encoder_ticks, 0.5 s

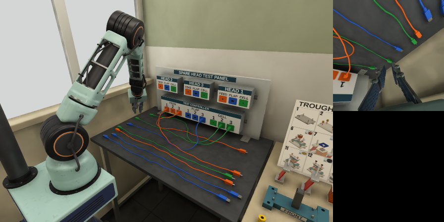R joints 12 38 41 109 -19 11 -21, 563 288 111, 34 46 -82, -81 59 -1, 21. Torso joints 374. Base. Camera -134 -508 570, 71 57 -41, 62 -79 -3
2184,2486,2514,3288,1837,2177,1809,21,374,0,0,2048

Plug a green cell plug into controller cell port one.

2267,2582,2666,3297,1773,2258,1634,21,374,0,0,2048
